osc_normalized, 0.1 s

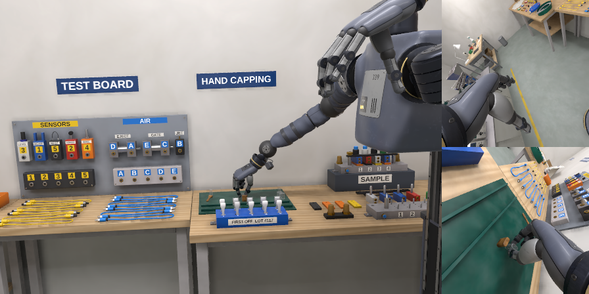R 391 -645 24, 2 -24 -97, 99 11 0, 2, tips 15 34 125, 16 58 126, 6 43 74, -10 40 66, -21 39 59. L 291 365 485, 0 0 -100, -100 0 0, 96, tips 15 12 123, 21 -106 124, 4 -106 125, -13 -107 122, -28 -104 102. Base. Camera 539 986 505, -4 -99 -17, -100 4 -4

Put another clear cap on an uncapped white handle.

[0.000, 0.000, 0.000, 0.000, 0.000, 0.000, 1.00, 0.006, 0.027, -0.005, 0.001, -0.024, -0.010, 0.000, 0.000, 0.000, 0.000, 0.000, 0.000, 0.000, 0.000, 0.000, 0.000, 0.000, 0.000, 0.000, 0.000, 0.000, -1.00, 0.000, 0.000, 0.000, 0.000, 0.000, 0.000, 0.000, 0.000, 0.000, 0.000, 0.000, 0.000, 0.000, 0.000, 0.000, 0.000, 0.000, 0.000]
